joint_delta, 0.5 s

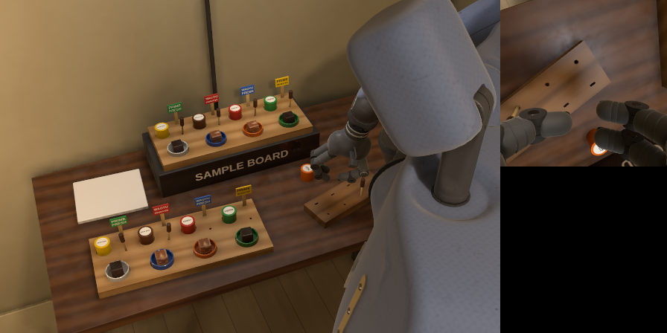R joints 67 119 -108 126 -36 -14 76, 281 -719 117, 28 -4 -96, 94 21 27, 22, tips 0 -23 158, 15 22 160, -15 22 160. Torso joints 887. Base. Camera 110 559 1298, 23 -71 -66, -96 -27 -4

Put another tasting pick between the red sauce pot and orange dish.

R486565451460566565387501t500501500i500500500m500500500 B500500500
